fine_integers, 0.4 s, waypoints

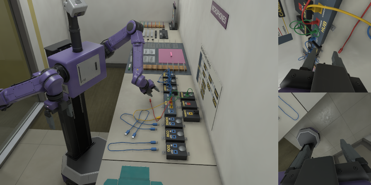R 346 -429 290, 0 0 -100, 0 -100 0, 94. L 471 251 113, 22 65 -73, -63 -47 -62, 50. Base. Camera 1071 -911 951, -44 71 -54, 85 53 0
34606,-42850,29017,31408,11,32,9400,47080,25056,11315,-22027,9131,627,4978,0,0,0

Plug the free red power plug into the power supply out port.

34602,-42840,29016,31413,12,30,9400,44156,26477,11032,-18273,14319,6069,4977,4,0,-3
